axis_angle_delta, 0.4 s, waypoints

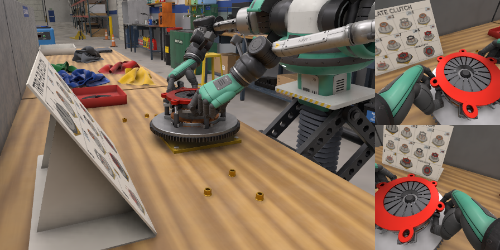R 447 -81 88, -2 44 -90, 100 -1 -2, 12, tips 17 27 108, 18 63 110, 7 45 62, -10 43 56, -22 42 51. L 449 79 87, -3 -45 -89, -100 1 2, 11, tips 16 -29 107, 17 -65 109, 6 -45 63, -10 -43 56, -22 -42 51. Base. Camera 797 820 342, -35 -88 -32, -93 37 -1

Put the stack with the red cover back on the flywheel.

right position: -0.1 -0.2 -0.7; rotation: 0.31 -0.94 0.11 0.2; gripper: 0.0; thumb: 0.3 2.3 -1.5; index: 0.6 -2.8 -2.0; middle: 0.0 0.0 0.0; ring: 0.0 0.0 0.0; little: 0.0 0.0 0.0
left position: -0.1 0.0 -0.6; rotation: 0.82 -0.55 0.15 0.1; gripper: 0.0; thumb: 0.5 -2.3 -1.7; index: 0.6 2.5 -1.6; middle: 0.0 0.1 0.0; ring: 0.0 0.1 0.0; little: 0.0 0.0 0.0
base: 0.0 0.0 0.0
